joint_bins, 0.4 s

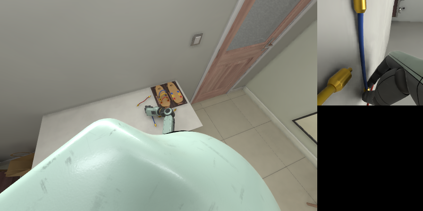R joints -35 2 80 63 -67 -154, 374 434 836, 40 71 -58, -87 48 -1, 1, tips 19 42 150, 21 72 151, 7 52 90, -13 48 79. Torso joints 758. Base. Head 43 60. Camera 79 45 1721, 37 34 -87, 68 -74 0

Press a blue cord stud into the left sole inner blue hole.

128 127 131 127 127 130 1 129 132 126 129 124 126 129 128 124 128 128 125 128 128 128 128 128 128
